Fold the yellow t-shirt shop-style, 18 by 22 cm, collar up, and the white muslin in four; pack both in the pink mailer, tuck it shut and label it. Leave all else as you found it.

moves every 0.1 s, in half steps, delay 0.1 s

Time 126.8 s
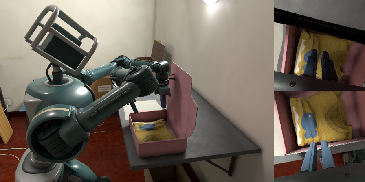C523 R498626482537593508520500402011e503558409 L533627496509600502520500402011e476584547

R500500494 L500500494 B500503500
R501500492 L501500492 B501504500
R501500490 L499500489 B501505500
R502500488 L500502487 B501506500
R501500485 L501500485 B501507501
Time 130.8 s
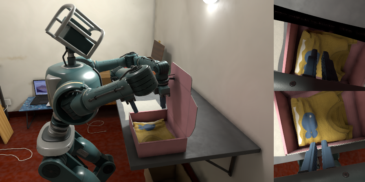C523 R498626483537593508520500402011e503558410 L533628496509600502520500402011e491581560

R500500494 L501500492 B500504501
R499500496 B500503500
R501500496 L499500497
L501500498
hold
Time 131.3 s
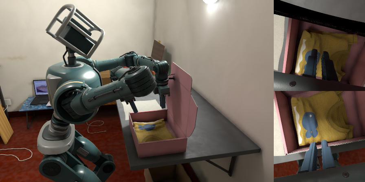C523 R498626483537593508520500402011e502559410 L533627497509600502520500402011e491581560

hold
R501504503 L499504502
R508522520 L498528506
R515540537 L496556511
R518548540 L497564514
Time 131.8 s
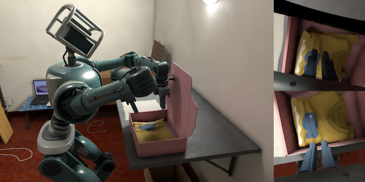C523 R498628484537593508520500402011e503559412 L533630497509600502520500402011e491582561

R516550535 L497560514
R512548527 L495554509
R508546520 L498550506
R507548511 L499548504
R504550506e513524519 L499544502e499516502
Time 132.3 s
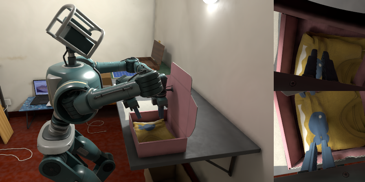C523 R502642493537593507520500402011e510567424 L532646500509600502520500402011e491591564

R503550503499500502500 L500540500
R503548503 L500538500
R504542501499500502500 L500532500
R502532501 L500524500
R499520502 L500518500
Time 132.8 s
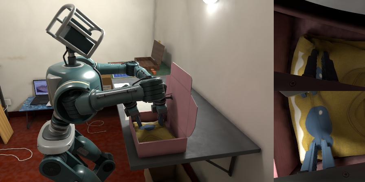C523 R504655494535593507520500402011e513574428 L532657500509600502520500402011e491596564

R498514499 L500512500
R500508500 L500508500
R500506500500500500511 L500506500500500500511
hold
L500502500
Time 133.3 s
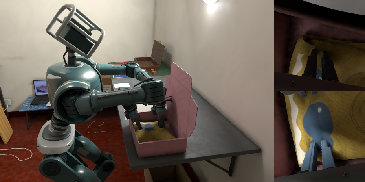C523 R504659494535593507520500402012e514577429 L532660500509600502520500402011e491598564

hold
hold
hold
R500500500500500500510 L500500500500500500510
hold
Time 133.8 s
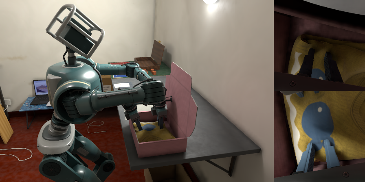C523 R504659494535593507520500402022e514577429 L532660500509600502520500402022e491598564

L499502502
hold
R500500500500500500510 L500502500500500500510
hold
R500502500
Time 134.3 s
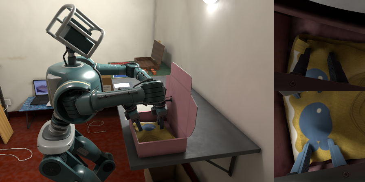C523 R504659494535593507520500402041e514577429 L532661500509600502520500402040e491598564

hold
R499500502500500500510 L499502502500500500511
hold
hold
hold
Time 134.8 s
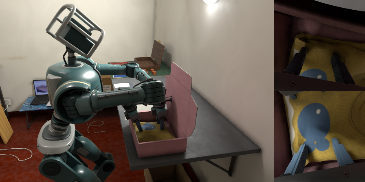C523 R504659494535593507520500402052e514577430 L532661500509600502520500402052e491598565

R500500500500500500510 L500500500500500500510
hold
hold
hold
hold
R500492500 L500494500
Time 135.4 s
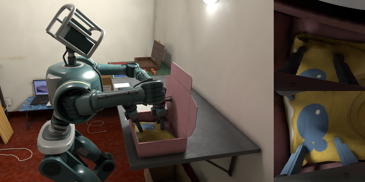C523 R504659494536593507520500402062e514577430 L532661500509600502520500402062e491598565

R498484499 L500484500
R496474499 L498472499
R496466501 L498466499
R496462501 L496462501
R495464496500500500488 L495462503499500502488
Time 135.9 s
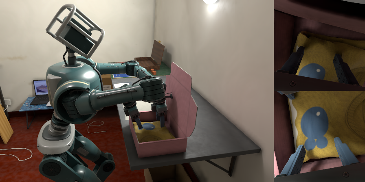C523 R503653494535593507520500402062e513574428 L531654500509600502520500402062e491596565

R493462496 L494460506
R493458496500500500481 L491458508500500500480e495470515
R492456493e486470485 L489456513
R491452491500500500484e482466484 L489452515500500500484
R489450490e483466482 L486450516
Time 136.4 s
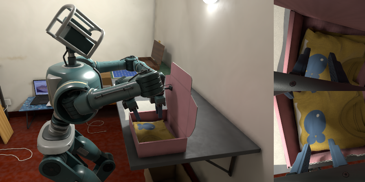C523 R501641493536593507520500402033e510567425 L529642503509600502520500402033e491589568

R487448489501500498483 L483448520500500500483
R485444489 L483444520
R485446489 L485446520
R492468493 L489466513
R499490497
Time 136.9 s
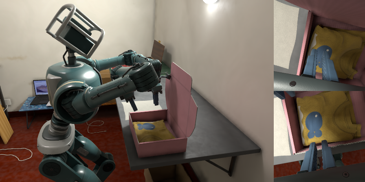C523 R497627490537593508520500402012e505558419 L524628508509600501520499402012e488582574

hold
hold
R508502475500500500497 L496500518501512503500
R515502448498500499495 L494500536501522503503
R520504439 L492500542501526503500
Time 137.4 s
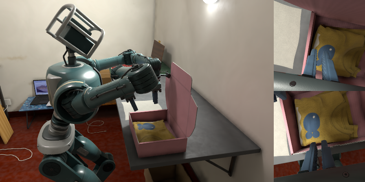C523 R498626486536593507520500402006e504558415 L524628511508600501514500401012e487581576

R524504447 L492502542501528503505
R527506452498502499500e475518441 L493502540503528503500
R527508456496502499500 L494502538503526503503
R527508463 L494502538501526503500
R532508468496502499500 L494502538501526503500
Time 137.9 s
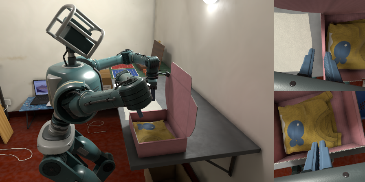C523 R505628472537593505519498402004e498564398 L522628522506600501488502401021e483583585

R538510475496502501500 L494502536501526503500
R544512481494502500500 L496502532501528503506
R555514487494502498500 L496502530501528503500
R566516490494502498500 L497502528502526501503e487498519
R572520492492504497500 L497502527502526501500e488498517
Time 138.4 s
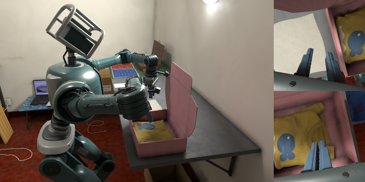C523 R518631466538593501518494402004e496569392 L520628531504600501463502407030e479585593

R573522495492504497500 L496502524501528503500e488502517
R573522497492502497500 L496504524501528503500e488504517
R568524497494502498500 L499504523499528502500
R557524500494502498500 L499504523499532502500
R546526503 L497504520501534503500
